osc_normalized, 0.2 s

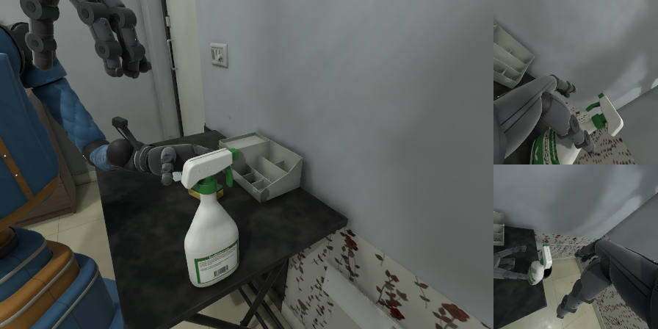R 553 -60 1152, 0 0 -100, 100 0 0, 96, tips 17 -13 122, 29 106 123, 6 107 125, -18 107 121. L 605 71 943, 71 -70 0, -70 -71 2, 96, tips 17 13 122, 29 -106 123, 6 -107 125, -13 -40 67. Camera 784 -301 1178, -18 86 -48, 98 21 0

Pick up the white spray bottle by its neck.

[0.000, 0.000, 0.000, 0.000, 0.000, 0.000, -1.00, 0.000, 0.000, 0.000, 0.000, 0.000, 0.000, 0.000, 0.000, 0.000, 0.000, 0.000, 0.000, 0.037, -0.036, -0.012, 0.000, 0.000, 0.000, -1.00, 0.000, 0.000, 0.000, 0.000, 0.000, 0.000, 0.000, 0.000, 0.000, 0.000, 0.000, 0.000]
